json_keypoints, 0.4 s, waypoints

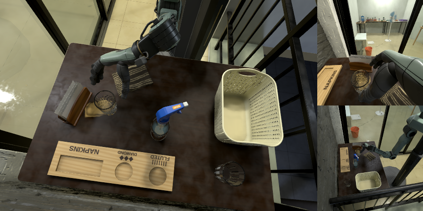R 504 288 848, 48 32 -82, 55 -83 0, 99, tips 20 -3 148, 27 115 150, 5 116 150, -16 117 145. Base. Camera 519 597 1401, -22 -29 -93, -87 49 6
{"arm": {"points": [446.5, 250.4, 946.6, 471.0, 338.1, 848.3, 536.8, 238.5, 848.4], "thumb": [19.7, -3.0, 148.4], "index": [27.2, 115.2, 149.6], "middle": [5.2, 115.7, 149.8], "ring": [-16.1, 116.7, 145.4]}, "base": [0.0, 0.0, 0.000]}

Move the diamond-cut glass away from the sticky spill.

{"arm": {"points": [459.6, 259.9, 921.1, 486.5, 345.0, 822.7, 548.3, 249.6, 822.9], "thumb": [19.7, 2.2, 148.3], "index": [27.1, 112.3, 150.1], "middle": [5.2, 112.1, 149.8], "ring": [-16.1, 113.2, 145.4]}}
